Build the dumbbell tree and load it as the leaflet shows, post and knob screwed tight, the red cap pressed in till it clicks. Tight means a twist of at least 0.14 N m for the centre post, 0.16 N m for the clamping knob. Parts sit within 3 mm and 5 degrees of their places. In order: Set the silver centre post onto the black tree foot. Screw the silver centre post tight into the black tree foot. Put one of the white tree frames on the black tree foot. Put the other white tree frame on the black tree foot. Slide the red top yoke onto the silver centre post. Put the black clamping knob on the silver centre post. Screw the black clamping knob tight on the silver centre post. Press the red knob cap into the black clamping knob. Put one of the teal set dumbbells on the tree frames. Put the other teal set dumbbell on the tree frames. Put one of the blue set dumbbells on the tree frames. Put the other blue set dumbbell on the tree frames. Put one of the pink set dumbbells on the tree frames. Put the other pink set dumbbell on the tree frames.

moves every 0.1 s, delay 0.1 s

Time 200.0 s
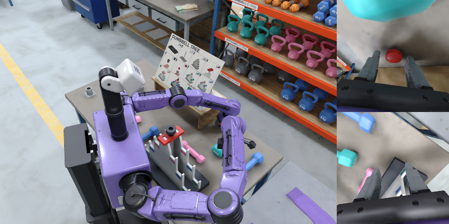C545 R558743418500600500482500402050e537688337 L578794523488593536405500469052e508711489

hold
hold
hold
L499493498
L498481496
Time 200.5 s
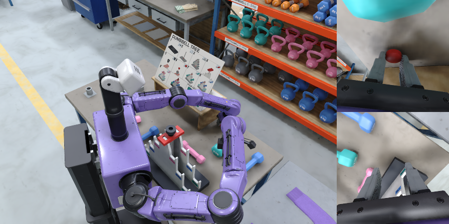C545 R558743418500600500482500402050e537688337 L578794523488593536405500469030e508711489

L492471487e496457497
L482467473
L472469461
L467471454
L465474452500500501500
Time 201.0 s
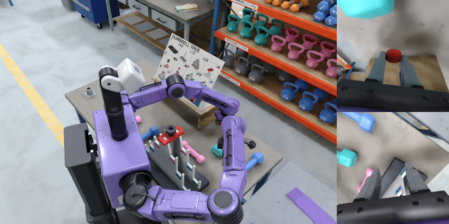C545 R558743418500600500482500402050e537688337 L571782513489593536405501469030e505692485

R500500500 L465476451
L465477451e478459474
L465476451
L465476451e475467481
L465476451e474470485
